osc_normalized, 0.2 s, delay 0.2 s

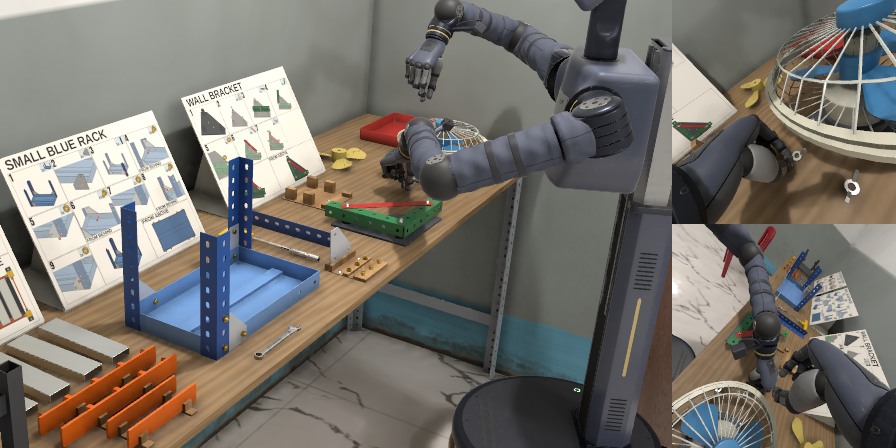R 411 -230 1053, 0 1 -100, 50 87 1, 7, tips 15 31 124, 15 63 125, 6 43 74, -10 40 66, -21 39 59. L 442 -208 820, -18 -19 -97, -64 76 -4, 0, tips 15 -39 124, 16 -56 126, 6 -43 75, -10 -40 66, -21 -39 60. Base. Camera 464 2002 1638, 6 -92 -39, -99 -9 5

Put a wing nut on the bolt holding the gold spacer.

[0.000, 0.000, 0.000, 0.000, 0.000, 0.000, 0.85, 0.000, 0.000, 0.000, 0.000, 0.000, 0.000, 0.000, 0.000, 0.000, 0.000, 0.000, 0.000, 0.000, 0.000, 0.000, 0.001, 0.000, 0.044, 0.000, 0.000, 0.000, 1.00, 0.006, -0.064, -0.022, 0.013, 0.050, -0.026, 0.000, 0.004, -0.018, -0.003, 0.000, -0.017, 0.004, -0.001, -0.020, 0.000, 0.000, 0.000]
